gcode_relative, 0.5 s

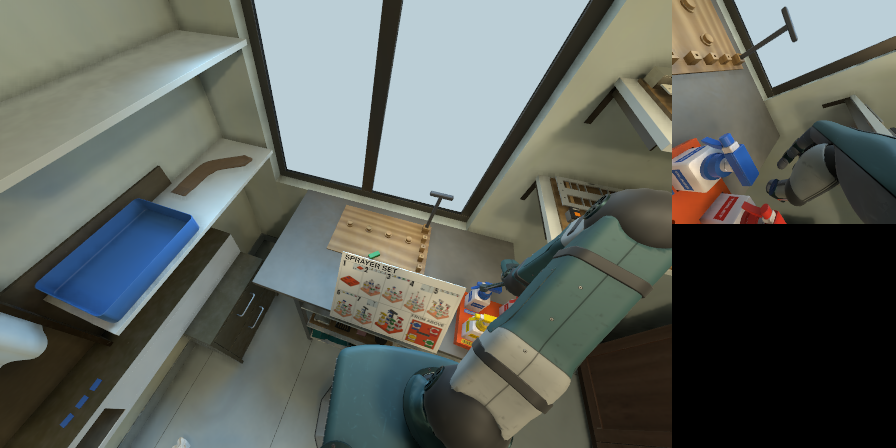R 478 -318 239, -4 -42 -91, 99 -13 2, 9, tips 15 30 125, 16 65 125, 7 43 74. Base. Camera 14 187 1028, 60 11 -79, 19 -98 0

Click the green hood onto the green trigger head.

G91 G1 X38.0 Y112.2 Z2.9 A7.1 B-0.6 C5.3 S0.0
M100 (thumb) 0.2 7.5 0.1
M100 (index) 1.1 -7.5 0.2
